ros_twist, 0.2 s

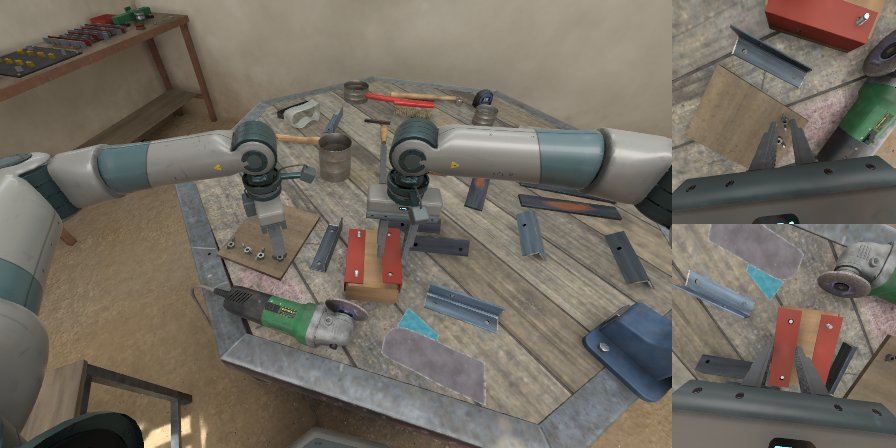R 543 -26 86, 0 -1 -100, -9 100 -1, 40. L 524 232 65, 0 0 -100, -87 -49 0, 22. Base. Head 11 47. Camera 134 17 598, 66 13 -73, 20 -98 0

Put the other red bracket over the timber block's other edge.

right_twist: {linear: {x: 0.001, y: 0.002, z: -0.009}, angular: {x: 0.00, y: 0.00, z: 0.00}}
right_gripper: {position: 0.030}
left_twist: {linear: {x: 0.000, y: 0.000, z: 0.000}, angular: {x: 0.00, y: 0.00, z: 0.00}}
left_gripper: {position: 0.022}
cmd_vel: {linear: {x: 0.000, y: 0.000}, angular: {z: 0.00}}
head: {pan: 0.00, tilt: 0.00}
